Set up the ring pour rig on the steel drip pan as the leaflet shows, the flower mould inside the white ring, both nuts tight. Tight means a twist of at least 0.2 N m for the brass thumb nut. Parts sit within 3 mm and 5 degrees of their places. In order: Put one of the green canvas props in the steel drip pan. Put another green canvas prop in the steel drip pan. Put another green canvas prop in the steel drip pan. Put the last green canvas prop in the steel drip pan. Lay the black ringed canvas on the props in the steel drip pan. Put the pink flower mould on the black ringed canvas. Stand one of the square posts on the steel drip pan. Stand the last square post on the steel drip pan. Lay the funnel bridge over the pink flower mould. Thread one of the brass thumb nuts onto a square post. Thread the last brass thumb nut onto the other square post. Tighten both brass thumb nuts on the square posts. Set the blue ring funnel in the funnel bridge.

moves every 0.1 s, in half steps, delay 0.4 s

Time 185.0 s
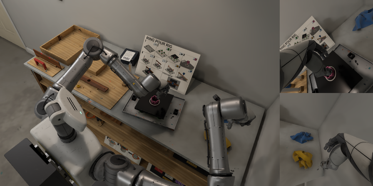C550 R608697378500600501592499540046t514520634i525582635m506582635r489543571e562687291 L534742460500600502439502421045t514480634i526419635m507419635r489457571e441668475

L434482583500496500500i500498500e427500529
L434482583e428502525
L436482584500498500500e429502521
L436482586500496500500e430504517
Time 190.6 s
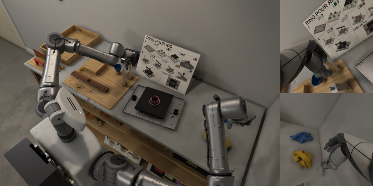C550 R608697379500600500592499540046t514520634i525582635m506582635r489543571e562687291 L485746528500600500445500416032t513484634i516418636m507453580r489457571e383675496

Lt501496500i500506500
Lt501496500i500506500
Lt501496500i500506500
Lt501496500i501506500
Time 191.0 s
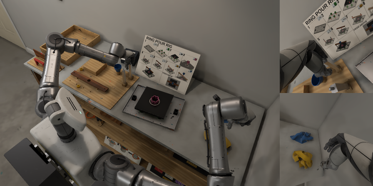C550 R608697379500600500592499540046t514520634i525582635m506582635r489543571e562687291 L485746528500600500445500416025t514480634i516424636m507453580r489457571e383675496

Lt501496500i501506500
Lt501496500i501506500
Lt501496500i500506500
Lt501495500i500506500
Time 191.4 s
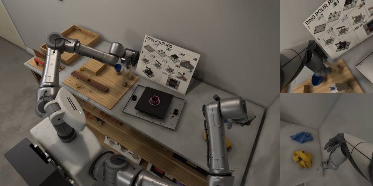C550 R608697379500600500592499540046t514520634i525582635m506582635r489543571e562687291 L485746528500600500445500416017t514475634i516432636m507453580r489457571e383675496

Lt501495500i501507499
Lt500498500i500504499
Lt501488497i503514495m500500499r500500499
Lt503475491i505525488m500500496r500500497
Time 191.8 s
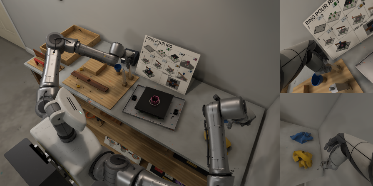C550 R608697379500600500592499540046t514520634i525582635m506582635r489543571e562687291 L485746528500600500445500416009t515471634i517438636m507453580r489457571e383675496

Lt504465485i507534481
L498496499t504466486m500500496r500500497
L498484499t504465486i507534482m500500497r500500497
L496468499t504466486m500500497r500500497
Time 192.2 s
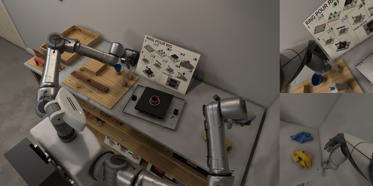C550 R608697379500600500592499540046t514520634i525582635m506582635r489543571e562687291 L485746528500600500445500416005t515469634i518441636m507453580r489457571e383675496

L496454499t504465485i507534481m500500497r500500497
L496448499t504465485m500500497r500499497
L496454499t504465485m500500497r500499497
L498468499t504466486m500500497r500499497
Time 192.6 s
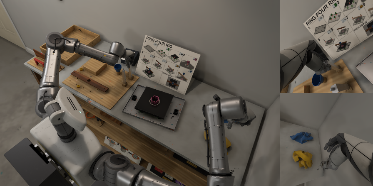C550 R608697379500600500592500540046t514520634i525582635m506582635r489543571e562687291 L485744528500600500445500416004t516468634i518442636m507453575r489456567e383675496

L498482499t504466486m500500497
Lt504466486m500499498r500499498
Lt504465485m500499498
Lt504465485r500498499
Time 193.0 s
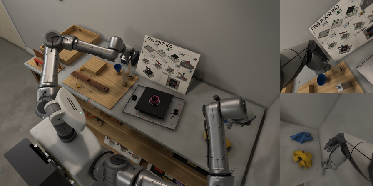C550 R608697378500600500592499540046t514520634i525582635m506582635r489543571e562687291 L485734527500600500445500416004t516468634i518442636m507453571r489456563e381671494

Lt504465485m500499499
Lt504465485
L498496499t504465485
L498480499t504466485
L502462494t504466485e510480493
L519448476500498500500t504466486
L540446455500496500500t504466486
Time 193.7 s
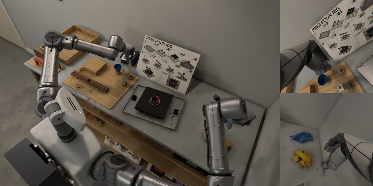C550 R608697379500600500592499540046t514520634i525582635m506582635r489543571e562687291 L485733528500600500445500416005t516468634i518442636m507451568r489453560e381670494

L558464438500494500500t504466486
L569488428500494500500t504465486e579482487
L574500424499494502500t504465486e585484485
L573502421500494500500t504465485e589488482
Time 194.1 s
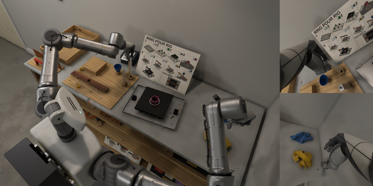C550 R608697379500600500592499540046t514520634i525582635m506582635r489543571e562687291 L487726526500600500446500416005t516468634i518442636m507451568r489453560e383667492

L570502422500494500500t504465485e588492477
L570504422500494500500t504465485e591496474
L572504423500494500500t504465485e592498470
L572502423500494500500t504465485e592498464
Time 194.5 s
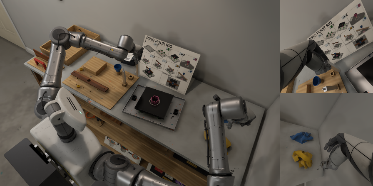C550 R609697379500600500592500540046t514520634i525582635m506582635r489543571e562687291 L502723511499600499450499414005t516468634i518442636m507451568r489453560e398662490

L572502423501494498500t504465485e591502458
L572502423501494498500t504465485e591504453
L570502422500494500500t504465485e590508449
L570502422500494500500t504465485e588510442
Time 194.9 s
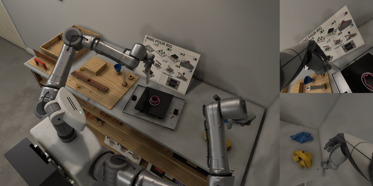C550 R608697378500600500592499540046t514520634i525582635m506582635r489543571e562687291 L518724494499600499454499411005t516468634i518442636m507451568r489453560e417660484

L570502422501494498500t504465485e587516438
L572502423501494498500t504465485e586520431
L572502425501494498500t504465485e582522426
L569506426501494498500t504465485e579528421
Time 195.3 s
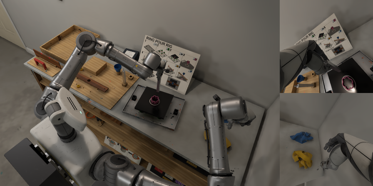C550 R608697378500600500592499540046t514520634i525582635m506582635r489543571e562687291 L535725478499600499458499409005t516468634i518442636m507451568r489453560e436660474

L558520436t504465485e570536431
L544536448501498498500t504465485e557542448
L522540473499498498500t504465485e535534473
L505534491t504465485
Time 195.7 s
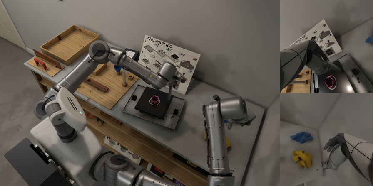C550 R608697378500600500592499540046t514520634i525582635m506582635r489543571e562687291 L551726461499600499463499407005t516468634i518442636m507451568r489453560e454663459

L496516501t504465485
Lt504465485
Lt504465485
Lt504465485
